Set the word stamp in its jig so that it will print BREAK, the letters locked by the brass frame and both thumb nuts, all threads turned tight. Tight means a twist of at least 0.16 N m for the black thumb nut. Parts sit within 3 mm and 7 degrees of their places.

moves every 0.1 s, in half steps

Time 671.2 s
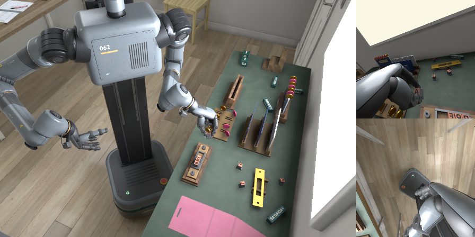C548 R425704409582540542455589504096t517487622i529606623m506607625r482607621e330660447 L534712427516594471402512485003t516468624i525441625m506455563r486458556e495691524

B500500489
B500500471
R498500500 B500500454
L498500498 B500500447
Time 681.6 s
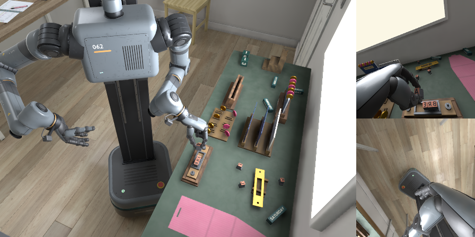C548 R412704413588540527456589512096t517487622i529606623m506607625r482607621e325660466 L522712412511594469401513503003t516468624i525441625m506455563r486458556e503691514

L484496483502506502500
L481498480500508500500
L481502480498508500500
L489504488
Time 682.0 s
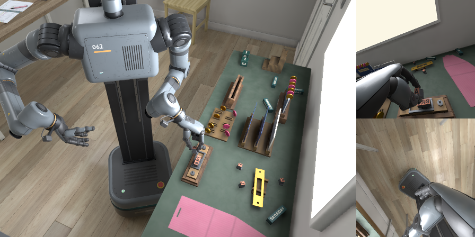C548 R412704413588540527456589512096t517487622i529606623m506607625r482607621e325660466 L518712408509594468401512508003t516468624i525441625m506455563r486458556e502693511

hold
L500500500
hold
B500500502
B500500512
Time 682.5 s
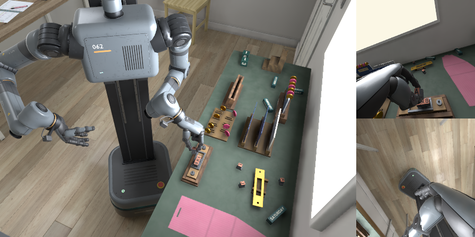C548 R412704413588540527456589512096t517487622i529606623m506607625r482607621e325660466 L518712408509594468401512508003t516468624i525441625m506455563r486458556e502693510

B500500529
R502500500 L502500502 B500500546
B500500553
B500500548
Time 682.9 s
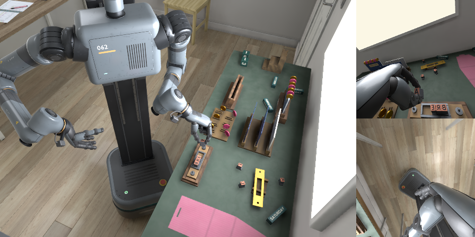C548 R422704410583540539455589505096t517487622i529606623m506607625r482607621e328660453 L528712419513594470401512494003t516468624i525441625m506455563r486458556e499693518

B500500532
B500500512
L496498499
hold
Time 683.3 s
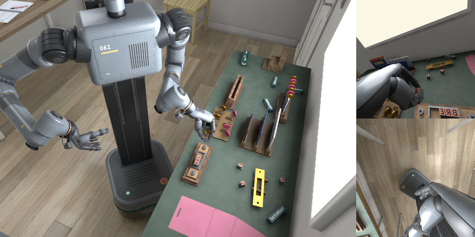C548 R425704409581540542455589504096t517487622i529606623m506607625r482607621e330660446 L530712422515594470401512490003t516468624i525441625m506455563r486458556e497693521

hold
hold
hold
hold
L500500502
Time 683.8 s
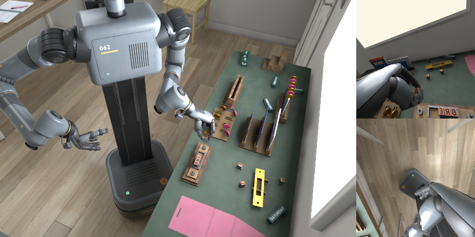C548 R425704409582540542455589504096t517487622i529606623m506607625r482607621e330660446 L530712422514594470401512491003t516468624i525441625m506455563r486458556e497693521

L506498509500496500500
L513496520502494500500
L516500525502494500500
L516504523500494500500
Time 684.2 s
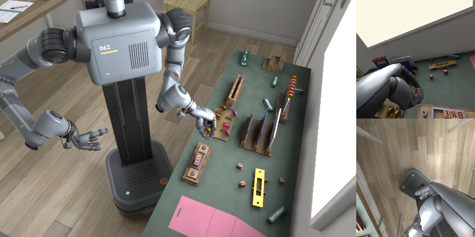C548 R425704409582540542455589504096t517487622i529606623m506607625r482607621e330660446 L532712426516595471402512487003t516468624i525441625m506455563r486458556e496692523

L509502514
L503500503500498498500
hold
hold
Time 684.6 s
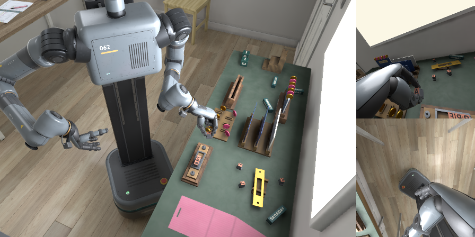C548 R425704409582540542455589504096t517487622i529606623m506607625r482607621e330660446 L534712427517594471402513485003t516468624i525441625m506455563r486458556e496691524

B500500498
B500500488
B500500471
R498500500 L498500500 B500500455
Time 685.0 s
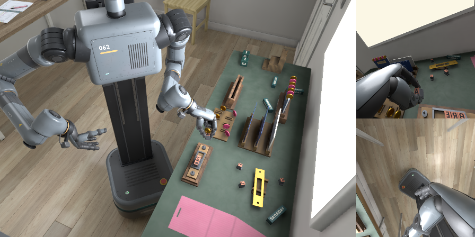C548 R423704410583540539455589505096t517487622i529606623m506607625r482607621e329660450 L532712424516594470401513489003t516468624i525441625m506455563r486458556e497691522

B500500448
B500500453
B500500468
hold
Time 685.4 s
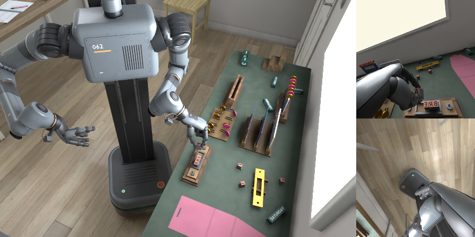C548 R412704413588540527456589512096t517487622i529606623m506607625r482607621e325660466 L522712412512594469401513502003t516468624i525441625m506455563r486458556e502691514

R504500499
L502500500
hold
hold
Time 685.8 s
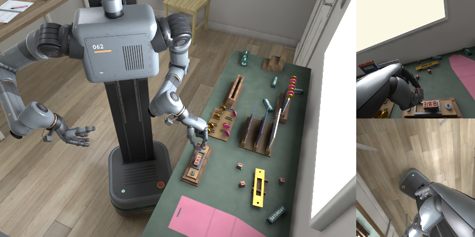C548 R412704413588540527456589511096t517487622i529606623m506607625r482607621e325660466 L522712412512594469401513502003t516468624i525441625m506455563r486458556e502691514

hold
hold
L500500498
L492498492500504502500
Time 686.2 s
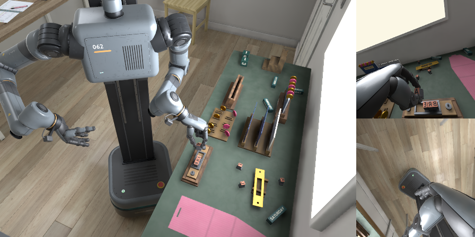C548 R412704413588540527456589511096t517487622i529606623m506607625r482607621e325660466 L522712412511594469401513502003t516468624i525441625m506455563r486458556e502691514

L484496483502506502500
L481498478500508500500
L481502480498508500500
L489504488
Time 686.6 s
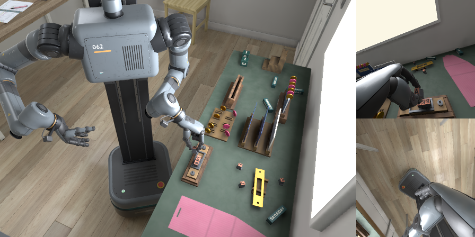C548 R412704413588540527456589512096t517487622i529606623m506607625r482607621e325660466 L518712408509594468401512508003t516468624i525441625m506455563r486458556e502693511

hold
hold
hold
B500500505
B500500520
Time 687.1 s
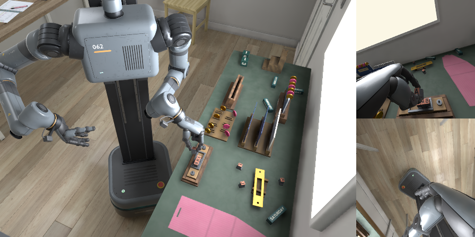C548 R413704413587540528456589511096t517487622i529606623m506607625r482607621e325660466 L518712408509594468401512508003t516468624i525441625m506455563r486458556e501693511

B500500538
L502500502 B500500551
R504500499 B500500551
B500500541
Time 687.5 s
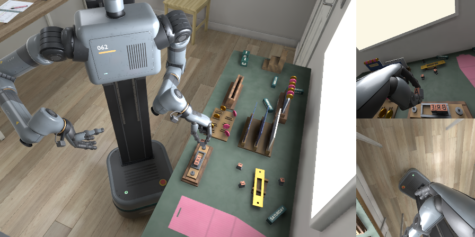C548 R423704410583540539455589505096t517487622i529606623m506607625r482607621e329660450 L528712419513594470401512494003t516468624i525441625m506455563r486458556e497693519

B500500521
hold
R496500501 L498498498
hold
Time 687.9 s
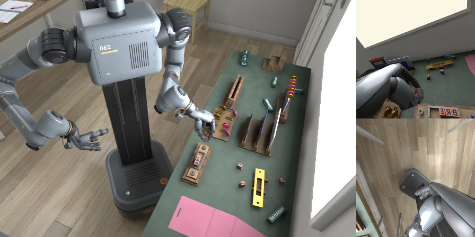C548 R425704409581540542455589504096t517487622i529606623m506607625r482607621e330660446 L530712422515594470401512490003t516468624i525441625m506455563r486458556e496693521

hold
hold
hold
hold
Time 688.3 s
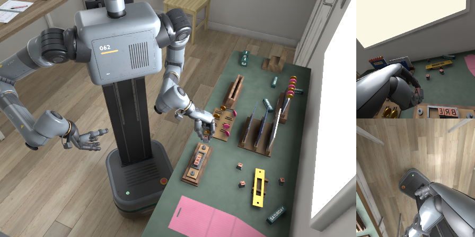C548 R425704409582540542455589504096t517487622i529606623m506607625r482607621e330660446 L530712422514594470401512491003t516468624i525441625m506455563r486458556e496693521

L507498511500496500500
L513496520502494500500
L516500525502492500500
L516504523500492500500
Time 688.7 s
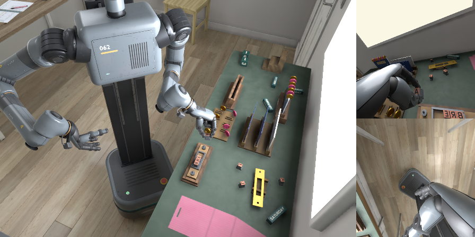C548 R425704409582540542455589504096t517487622i529606623m506607625r482607621e330660446 L532711426516595471402512487003t516468624i525441625m506455563r486458556e495692523

L509502514
Lt505484495
L500500500500500498500
hold
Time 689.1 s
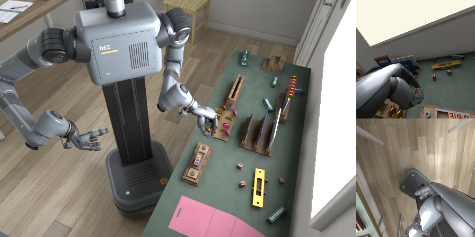C548 R425704409582540542455589504096t517487622i529606623m506607625r482607621e330660446 L534712427517594471402513485003t517468624i525441625m506455563r486458556e495691524

hold
B500500498
B500500488
B500500471
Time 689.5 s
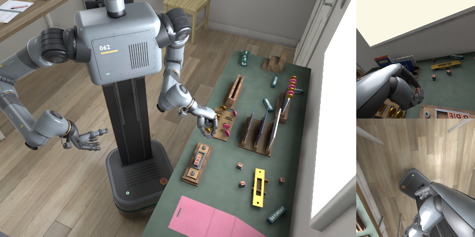C548 R425704409582540541455589504096t517487622i529606623m506607625r482607621e330660447 L533712426517594471402513486003t517468624i525441625m506455563r486458556e496691524

R498500500 L498498498 B500500455
B500500448
B500500453
B500500469
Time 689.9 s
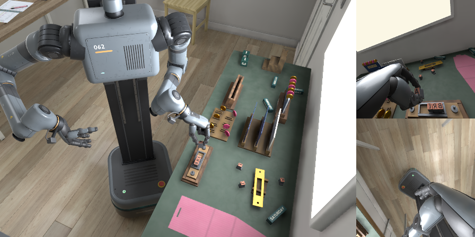C548 R413704412587540529456589511096t517487622i529606623m506607625r482607621e326660464 L523711414512594469401513500003t517468624i525441625m506455563r486458556e500691515

B500500489
R504500499 L504502501
hold
hold
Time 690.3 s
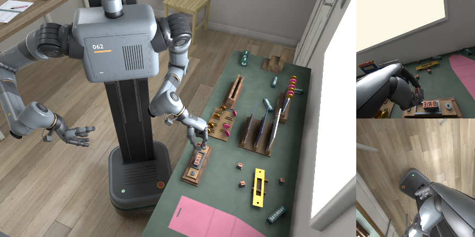C548 R413704413588540527456589511096t517487622i529606623m506607625r482607621e325660466 L522712412512594469401513502003t517468624i525441625m506455563r486458556e501691514

hold
hold
hold
L500500498t503484495
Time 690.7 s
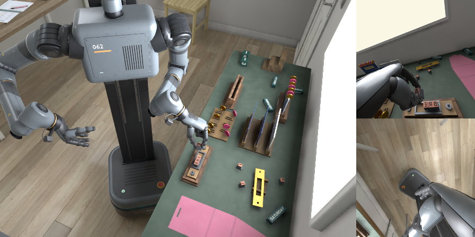C548 R413704413588540528456589511096t517487622i529606623m506607625r482607621e325660466 L522712412512594469401513502003t517468624i525441625m506455563r486458556e501691514

L492498492500504502500
L484496483500506502500
L481498478500508500500
L481504480500508500500
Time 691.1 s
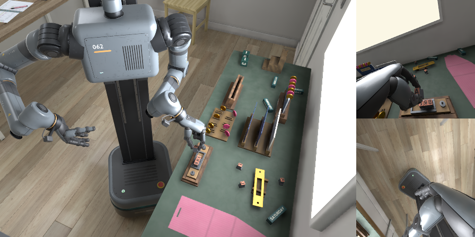C548 R412705413588540528456589511096t517487622i529606623m506607625r482607621e325660466 L519711409510594468401513507003t517468624i525441625m506455563r486458556e501692512

L489504488
hold
hold
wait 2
B500500505
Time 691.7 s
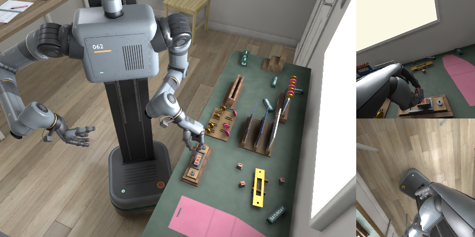C548 R412704413588540528456589511096t517487622i529606623m506607625r482607621e325660466 L518712408509594468401512508003t517468624i525441625m506455563r486458556e501693511

B500500520
B500500538
B500500551
R504500499 B500500551
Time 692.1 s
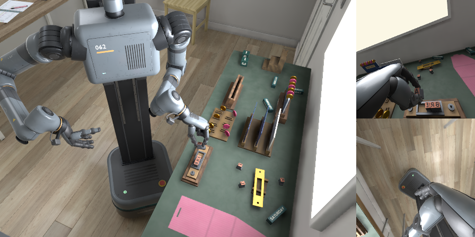C548 R419705411585540536455589507096t517487622i529606623m506607625r482607621e328660455 L525712415512594469401512498003t517468624i525441625m506455563r486458556e498693516

B500500540
B500500521
hold
R496500501
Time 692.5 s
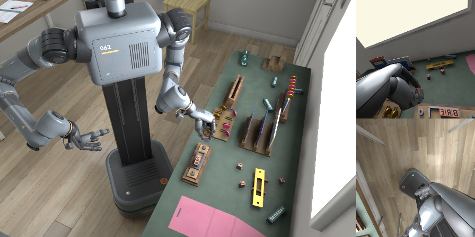C548 R426705409581540543455589503096t517487622i529606623m506607625r482607621e331660445 L531712423515594470401512490003t517468624i525441625m506455563r486458556e495693521

hold
L500500500
hold
hold
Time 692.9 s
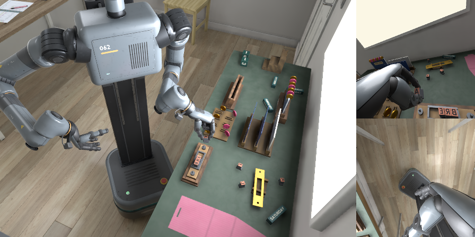C548 R425705409581540542455589504096t517487622i529606623m506607625r482607621e330660446 L530712422514594470401512491003t517468624i525441625m506455563r486458556e495693521

L500500502
L507498511500496500500
L513496520500494500500
L516498523500494500500
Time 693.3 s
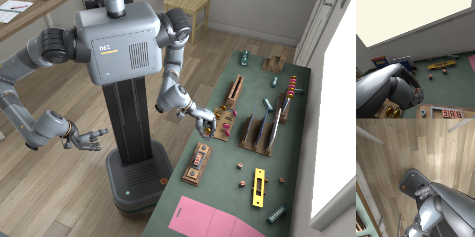C548 R425705409581540542455589504096t517487622i529606623m506607625r482607621e330660446 L532711425515594471401512488003t517468624i525441625m506455563r486458556e495692522

L515502521500492498500
L509502514
hold
hold
hold
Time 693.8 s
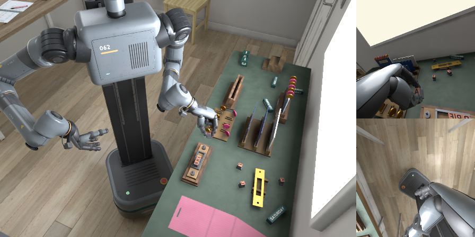C548 R425705409581540542455589504096t517487622i529606623m506607625r482607621e330660446 L534712427517594471402513485003t517468624i525441625m506455563r486458556e494691524

Lt503484495 B500500495
B500500480
B500500461
R498500500 L498500498 B500500448
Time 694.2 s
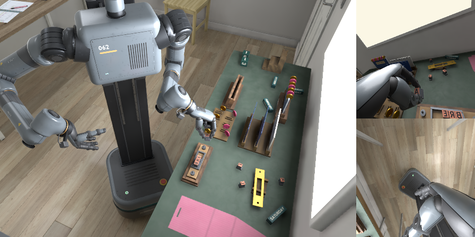C548 R421705410584540538455589506096t517487622i529606623m506607625r482607621e328660452 L531712422515594470401513490003t516468624i525441625m506455563r486458556e497691521

R496500501 B500500448
B500500460
B500500479
R504500499
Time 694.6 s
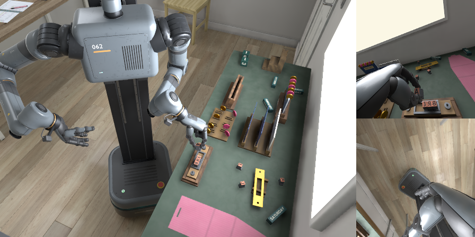C548 R411705413588540527456589512096t517487622i529606623m506607625r482607621e325660467 L521712411512594468401513503003t516468624i525441625m506455563r486458556e501691514

L504500501
L502500502
hold
hold
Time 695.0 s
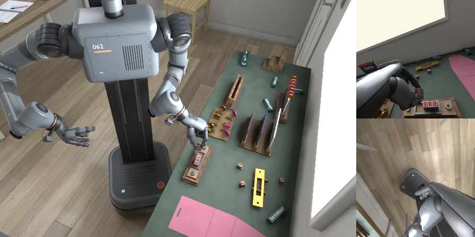C548 R412705413588540527456589512096t517487622i529606623m506607625r482607621e325660466 L522712412512594469401513502003t516468624i525441625m506455563r486458556e500691514

hold
hold
L492498492500504502500
L484496483500506502500
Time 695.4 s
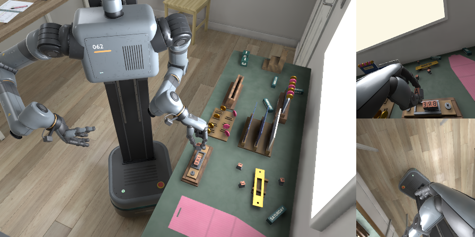C548 R412705413588540527456589511096t517487622i529606623m506607625r482607621e325660466 L522712411511594469401512503003t516468624i525441625m506455563r486458556e500691514

L481498478500506500500e515510478
L481502480500508500500e520508481
L489504488
L497502497
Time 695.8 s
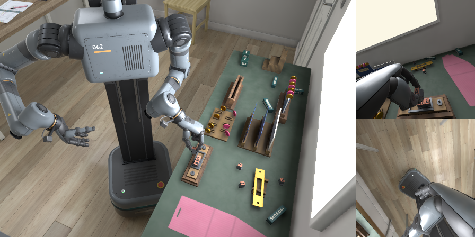C548 R412705413588540527456589512096t517487622i529606623m506607625r482607621e325660466 L518712408509594468401512508003t516468624i525441625m506455563r486458556e503693510

hold
hold
B500500502
B500500512
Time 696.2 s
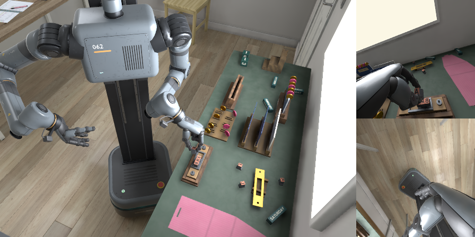C548 R412705413588540527456589511096t517487622i529606623m506607625r482607621e325660466 L518712408509594468401512508003t516468624i525441625m506455563r486458556e503693510

B500500529
R502500500 L502500502 B500500546
B500500553
B500500547
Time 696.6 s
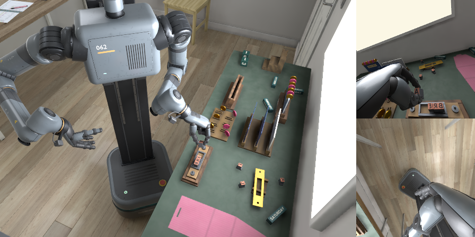C548 R421705410584540538455589506096t517487622i529606623m506607625r482607621e328660452 L527712417513594469401512496003t516468624i525441625m506455563r486458556e499693518

B500500532
hold
L498498498
hold
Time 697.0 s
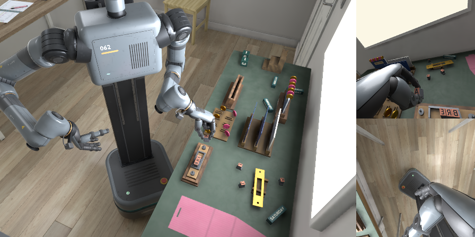C548 R426705409581540543455589503096t517487622i529606623m506607625r482607621e331660445 L531712423514594470401512490003t516468624i525441625m506455563r486458556e497693521

hold
hold
hold
hold
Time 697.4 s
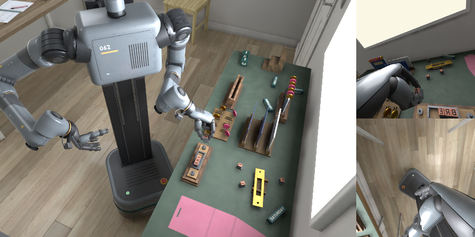C548 R425705409581540542455589504096t517487622i529606623m506607625r482607621e330660446 L530712422514594470401512491003t516468624i525441625m506455563r486458556e497693520

L500500502
L507498511500496500500
L513496520500494500500
L516500523500492500500
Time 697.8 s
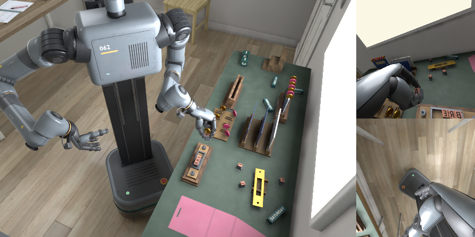C548 R425705409582540542455589504096t517487622i529606623m506607625r482607621e330660446 L532711425515594471402512488003t516468624i525441625m506455563r486458556e497692522

L514504524500492498500
L507502515
hold
hold
hold
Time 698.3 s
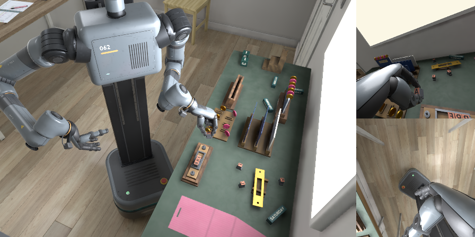C548 R425705409581540542455589504096t517487622i529606623m506607625r482607621e330660446 L534712427517594471402513485003t516468624i525441625m506455563r486458556e496691525

B500500495
B500500480
B500500461
R498500500 B500500449
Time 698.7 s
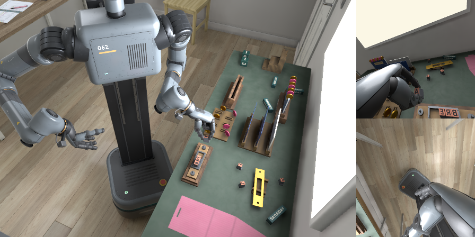C548 R420705410584540536455589507096t517487622i529606623m506607625r482607621e328660452 L529712420514594470401513492003t516468624i525441625m506455563r486458556e498691521

R496500501 L498498498 B500500449
B500500460
B500500478
R504500499
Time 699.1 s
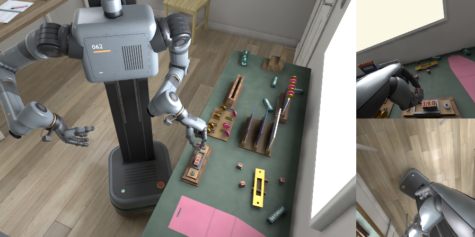C548 R412705413588540527456589512096t517487622i529606623m506607625r482607621e325660467 L521712411512594468401513503003t516468624i525441625m506455563r486458556e502691514

L504502501
hold
hold
L498498500
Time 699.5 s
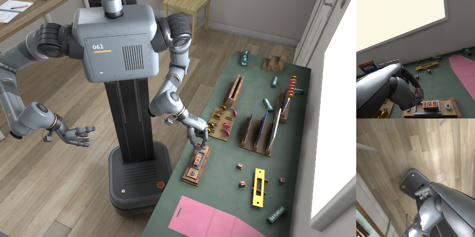C548 R412705413588540527456589512096t517487622i529606623m506607625r482607621e325660466 L522712412512594468401513502003t516468624i525441625m506455563r486458556e502691514

hold
hold
L500500498
L492498492500504502500
L484496483502506502500
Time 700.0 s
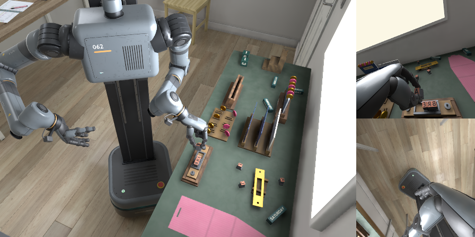C548 R412705413588540527456589512096t517487622i529606623m506607625r482607621e325660466 L521711411511594468401512503003t516468624i525441625m506455563r486458556e502691514

L481500480502508500500
L481504480498508500500
L489502488
L497500497
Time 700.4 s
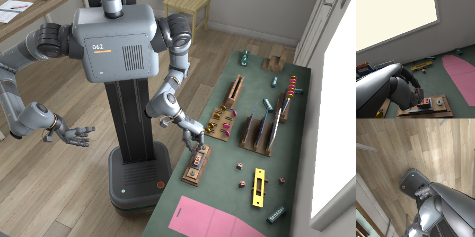C548 R412705413588540527456589512096t517487622i529606623m506607625r482607621e325660466 L518712407509594468401512508003t516468624i525441625m506455563r486458556e502693510

hold
hold
B500500502
B500500511
B500500529
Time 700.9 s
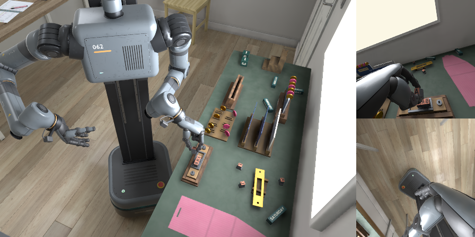C548 R413705413587540528456589511096t517487622i529606623m506607625r482607621e325660465 L518712408509594468401512507003t516468624i525441625m506455563r486458556e502693511

R502500500 L502500502 B500500546
B500500552
B500500546
B500500531
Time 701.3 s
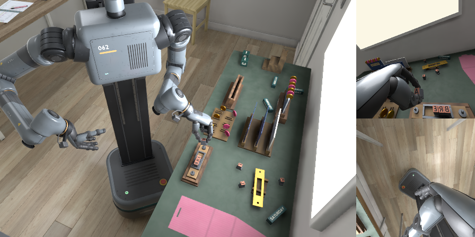C548 R424705409582540540455589505096t517487622i529606623m506607625r482607621e330660448 L529712420514594469401512493003t516468624i525441625m506455563r486458556e498693520

B500500512
R496500501
L498500498
hold
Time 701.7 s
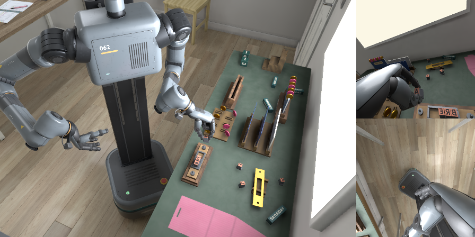C548 R425705409582540542455589504096t517487622i529606623m506607625r482607621e330660446 L530712422514594470401512491003t516468624i525441625m506455563r486458556e497693521

L500500500
hold
hold
L507498511500496500500
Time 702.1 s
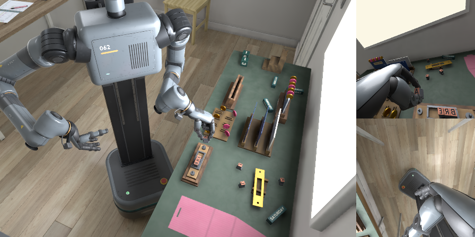C548 R425705409582540542455589504096t517487622i529606623m506607625r482607621e330660446 L530712422514594470401512491003t516468624i525441625m506455563r486458556e497693521

L513496520502494500500
L516500525502492500500
L516502523500492500500
L509502514
